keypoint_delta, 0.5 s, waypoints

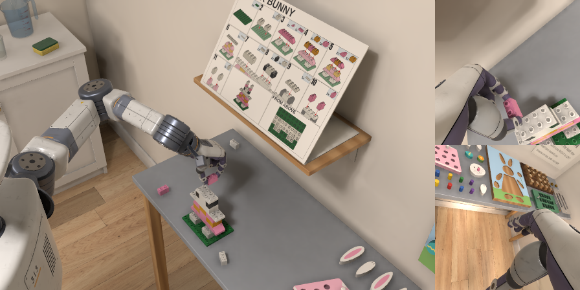R -28 917 373, 0 100 0, 100 0 6, 96, tips 15 -12 123, 21 106 124, 4 106 125, -13 107 122, -28 104 102. L -18 971 965, 0 100 0, -82 0 -57, 15, tips 17 -25 125, 15 -65 125, 7 -45 63, -10 -43 56, -22 -42 51. Base. Camera 1944, 0 66 75, 100 0 0

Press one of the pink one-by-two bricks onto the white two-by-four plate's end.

R500500500 L503505452511499509486500492t502477493i505524491m500500500r500500500l500500500 B500500500
